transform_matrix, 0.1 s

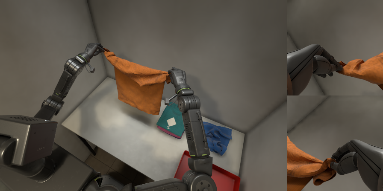R 655 -175 543, 62 52 -59, 46 37 81, 0, tips 13 38 102, 19 48 105, 3 50 107, -11 43 102, -23 45 92. L 658 253 543, 83 -1 -56, -56 1 -83, 0, tips 11 -43 103, 20 -36 103, 3 -46 107, -10 -38 102, -23 -40 92. Base. Camera 115 -330 1069, 54 31 -78, 49 -87 -1
right matrix: -0.636 0.460 0.620 0.655 0.772 0.372 0.515 -0.175 0.006 0.806 -0.592 0.543; gripper: 0.000; thumb: 0.013 0.038 0.102; index: 0.019 0.048 0.105; middle: 0.003 0.050 0.107; ring: -0.011 0.043 0.102; little: -0.023 0.045 0.092
left matrix: -0.010 -0.562 0.827 0.658 -1.000 0.010 -0.006 0.253 -0.005 -0.827 -0.562 0.543; gripper: 0.000; thumb: 0.011 -0.043 0.103; index: 0.020 -0.036 0.103; middle: 0.003 -0.046 0.107; ring: -0.010 -0.038 0.102; little: -0.023 -0.040 0.092
base: 0.000 0.000 0.000

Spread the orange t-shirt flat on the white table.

right matrix: -0.635 0.457 0.623 0.648 0.772 0.372 0.515 -0.176 0.003 0.808 -0.589 0.547; thumb: 0.015 0.052 0.095; index: 0.017 0.037 0.101; middle: 0.003 0.042 0.102
left matrix: -0.010 -0.557 0.831 0.651 -1.000 0.010 -0.006 0.254 -0.005 -0.831 -0.557 0.546; thumb: 0.015 -0.061 0.094; index: 0.017 -0.030 0.100; middle: 0.004 -0.036 0.102; ring: -0.010 -0.039 0.102
base: 0.015 -0.001 -0.002
